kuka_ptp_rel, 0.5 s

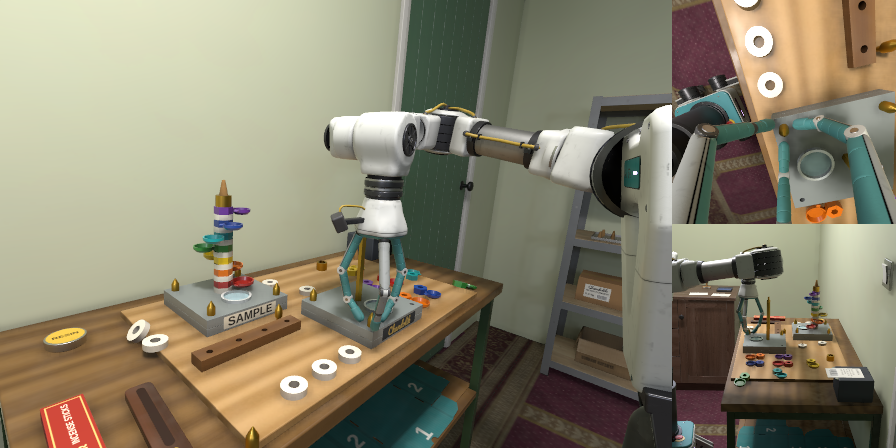R joints 111 23 -99 115 -82 83 -39, 392 19 57, 1 -3 -100, 64 -77 3, 28, tips 0 -20 199, 18 10 200, -18 10 200. Torso joints 237. Base. Camera 153 497 310, 55 -81 -18, -82 -57 7

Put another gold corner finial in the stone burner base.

PTP_REL {A1 3.95, A2 -6.31, A3 4.18, A4 -5.85, A5 6.14, A6 3.26, A7 0.66}
